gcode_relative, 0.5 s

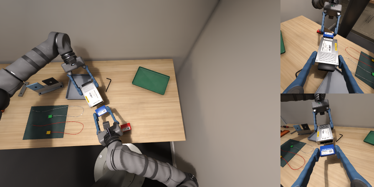R 404 46 908, 71 55 -45, 61 -79 0, 53. L 525 146 920, -60 -46 -65, -61 79 0, 74. Camera 294 -156 1550, 35 3 -94, 12 -99 1

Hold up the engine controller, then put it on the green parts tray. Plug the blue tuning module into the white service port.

T1 G91 G1 X13.8 Y11.4 Z0.9 A1.4 B-1.4 C0.0 S39.7
T2 G91 G1 X0.0 Y0.0 Z0.0 A0.0 B0.0 C0.0 S60.0
